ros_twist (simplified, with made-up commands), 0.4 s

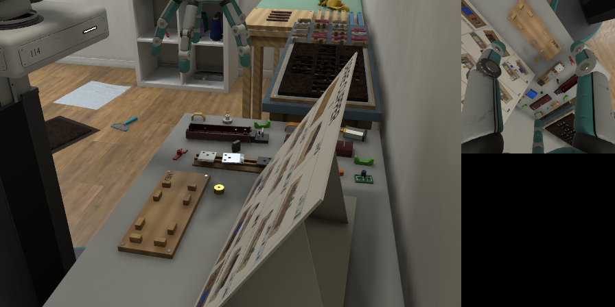R 520 -6 1120, 0 0 -100, 0 100 0, 158, tips 0 -90 147, 85 -28 147, 53 73 147, -53 73 147, -85 -28 147. Base. Camera 841 -749 1364, -30 81 -50, 94 34 0

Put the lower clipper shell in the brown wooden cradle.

twist: {linear: {x: -0.002, y: 0.007, z: 0.001}, angular: {x: 0.00, y: -0.01, z: 0.00}}
gripper: {position: 0.158}
thumb: {thumb_x: 0.000, thumb_y: 0.000, thumb_z: 0.000}
index: {index_x: 0.000, index_y: 0.000, index_z: 0.000}
middle: {middle_x: 0.000, middle_y: 0.000, middle_z: 0.000}
ring: {ring_x: 0.000, ring_y: 0.000, ring_z: 0.000}
little: {little_x: 0.000, little_y: 0.000, little_z: 0.000}
cmd_vel: {linear: {x: -0.006, y: 0.005}, angular: {z: 0.000}}
